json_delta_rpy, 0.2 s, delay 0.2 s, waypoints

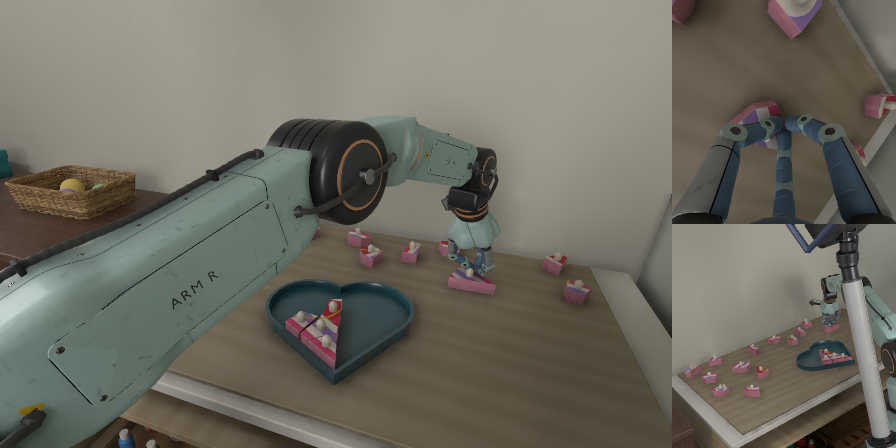R 689 -334 52, 35 -20 -92, 6 -97 23, 5, tips 0 -10 146, 9 5 146, -9 6 147. Base. Camera -73 -270 452, 87 28 -40, 32 -95 2

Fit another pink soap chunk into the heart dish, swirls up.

{"arm": {"position": {"x": -61.1, "y": 27.4, "z": -2.2}, "rotation": {"roll": 8.4, "pitch": 13.6, "yaw": 1.0}, "thumb": {"thumb_x": 0.0, "thumb_y": -1.0, "thumb_z": -0.1}, "index": {"index_x": 0.1, "index_y": 0.2, "index_z": 0.1}, "middle": {"middle_x": 0.0, "middle_y": -0.4, "middle_z": -0.4}}, "base": {"forward": -0.4, "left": 0.3, "turn_left": 0.0}}
